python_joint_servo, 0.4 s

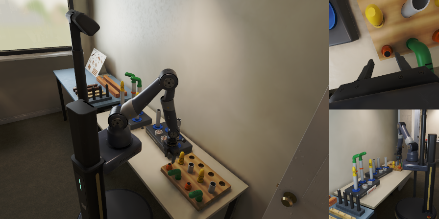R joints 48 51 114 2 16 -35, 276 -240 117, 0 1 -100, -25 -97 -1, 62. Torso joints 585. Base. Camera -616 -822 1085, 70 52 -49, 63 -77 8
arm.servo_j([0.842, 0.891, 1.982, 0.027, 0.278, -0.616])
arm.gripper.move(0.062)
torso.move(0.585)
base.move(0.000, 0.000, 0.000)

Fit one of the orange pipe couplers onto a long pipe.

arm.servo_j([0.868, 0.933, 1.968, -0.001, 0.246, -0.617])
